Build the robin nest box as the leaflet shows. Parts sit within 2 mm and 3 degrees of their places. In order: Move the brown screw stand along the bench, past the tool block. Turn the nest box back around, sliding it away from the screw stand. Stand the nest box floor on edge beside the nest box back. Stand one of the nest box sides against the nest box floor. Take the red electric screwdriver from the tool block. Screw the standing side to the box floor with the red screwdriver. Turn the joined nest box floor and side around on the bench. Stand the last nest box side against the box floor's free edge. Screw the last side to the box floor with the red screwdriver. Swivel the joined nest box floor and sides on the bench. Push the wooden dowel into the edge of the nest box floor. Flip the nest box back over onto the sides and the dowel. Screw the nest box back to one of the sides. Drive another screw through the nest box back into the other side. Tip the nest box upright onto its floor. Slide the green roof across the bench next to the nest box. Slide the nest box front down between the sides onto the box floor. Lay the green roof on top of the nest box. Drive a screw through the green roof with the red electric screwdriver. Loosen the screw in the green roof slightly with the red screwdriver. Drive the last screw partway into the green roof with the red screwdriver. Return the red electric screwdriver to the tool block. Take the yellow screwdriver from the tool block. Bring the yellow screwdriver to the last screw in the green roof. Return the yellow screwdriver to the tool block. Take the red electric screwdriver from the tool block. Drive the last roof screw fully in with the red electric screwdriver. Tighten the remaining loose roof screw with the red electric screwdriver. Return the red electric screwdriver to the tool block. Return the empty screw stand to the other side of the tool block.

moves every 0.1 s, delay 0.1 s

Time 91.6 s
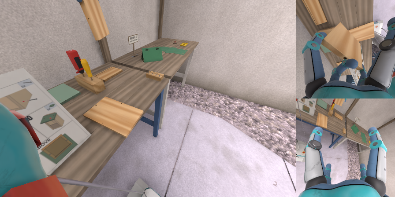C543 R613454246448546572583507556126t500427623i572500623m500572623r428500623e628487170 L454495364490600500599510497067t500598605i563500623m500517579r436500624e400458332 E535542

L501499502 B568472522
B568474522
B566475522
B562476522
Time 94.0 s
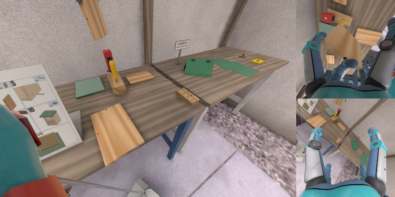C543 R613455246448546572583507556126t500427623i572500623m500572623r428500623e627487171 L453495364490599500599510497067t500598605i563500623m500517579r436500624e394458326 E535542

B500503566
B501505558
B501507550
B501509540
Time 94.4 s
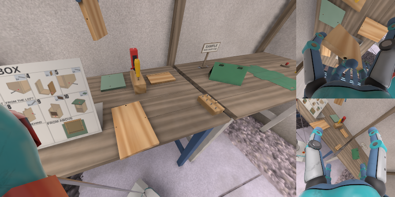C543 R613455246448546572583507556126t500427623i572500623m500572623r428500623e626487170 L453495364490599500599510497067t500598605i563500623m500517579r436500624e396458328 E535542

B501510529
R500499499 L501498500 B501511517
R500499498 L502498500
hold
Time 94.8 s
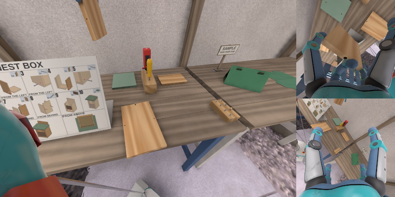C543 R613455246448546572583507556126t500427623i572500623m500572623r428500623e625487167 L453495364490599500599510497067t500598605i563500623m500517579r436500624e397458329 E535542

hold
hold
hold
hold
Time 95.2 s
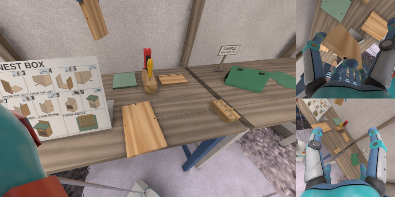C543 R613454246448546572583507556126t500427623i572500623m500572623r428500623e625487167 L453495365490599500599510497067t500598605i563500623m500517579r436500624e398458329 E535542

hold
hold
hold
R500499499
